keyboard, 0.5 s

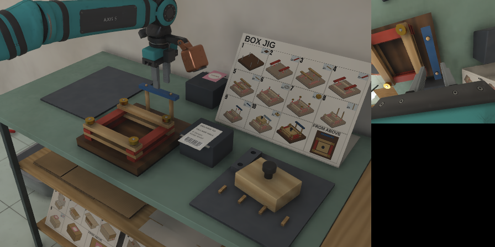R -79 565 1122, 0 100 0, 60 0 80, 37. Base. Camera 730, 0 54 84, 100 1 0

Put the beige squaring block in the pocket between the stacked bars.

> d77 f8 s86 z4
